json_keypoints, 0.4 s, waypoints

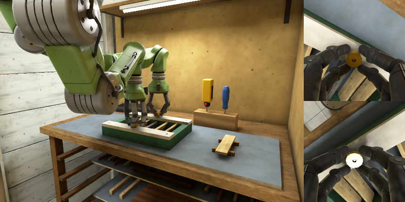R 377 -52 81, 0 0 -100, 39 92 0, 13, tips 18 -14 146, 18 15 146, -18 14 147, -18 -15 146. L 560 -24 81, 0 0 -100, 59 -81 0, 11, tips 18 13 147, 18 -14 147, -18 -14 147, -18 14 147. Base. Camera -146 -565 310, 76 62 -20, 63 -77 -1
{"right": {"points": [377.0, -51.7, 201.0, 370.2, -67.3, 81.1, 383.2, -36.8, 81.0], "thumb": [18.4, -14.5, 146.3], "index": [18.4, 14.7, 146.3], "middle": [-18.4, 13.7, 146.6], "ring": [-18.4, -14.6, 146.4]}, "left": {"points": [559.4, -24.6, 201.1, 568.8, -36.6, 81.1, 550.3, -11.4, 81.1], "thumb": [18.3, 13.2, 146.7], "index": [18.4, -14.0, 146.5], "middle": [-18.4, -13.5, 146.7], "ring": [-18.4, 13.6, 146.8]}, "base": [0.0, 0.0, 0.000]}

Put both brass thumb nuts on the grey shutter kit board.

{"right": {"points": [376.9, -52.6, 198.9, 368.8, -60.2, 78.9, 384.2, -45.1, 78.8], "thumb": [18.4, -8.1, 146.3], "index": [18.4, 8.5, 146.3], "middle": [-18.4, 5.6, 146.8], "ring": [-18.4, -6.9, 146.5]}, "left": {"points": [559.3, -24.6, 200.0, 561.8, -33.8, 79.9, 557.1, -14.4, 80.0], "thumb": [18.3, 5.1, 146.8], "index": [18.4, -6.2, 146.7], "middle": [-18.4, -7.3, 146.8], "ring": [-18.4, 10.0, 146.6]}, "base": [0.1, 0.0, 0.000]}
